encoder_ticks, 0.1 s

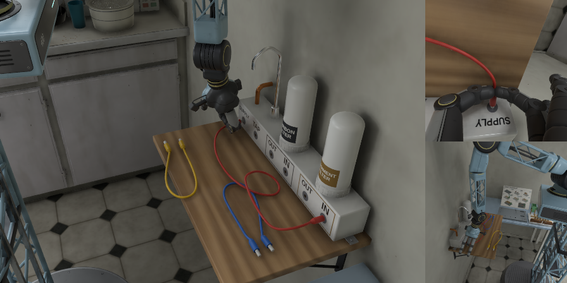R joints -27 68 -7 114 148 21 134, 599 229 909, 22 19 -96, -24 96 13, 0, tips 0 -15 159, 30 112 167, 0 6 162, -30 112 167. Torso joints 847. Camera 329 -821 1649, 16 78 -60, 98 -20 0
1737,2824,1963,3342,3732,2290,3576,0,0,-15,159,30,112,167,0,6,162,-30,112,167,847

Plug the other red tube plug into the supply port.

1739,2823,1965,3339,3730,2286,3577,0,0,-10,156,30,117,163,0,-3,157,-30,117,163,847
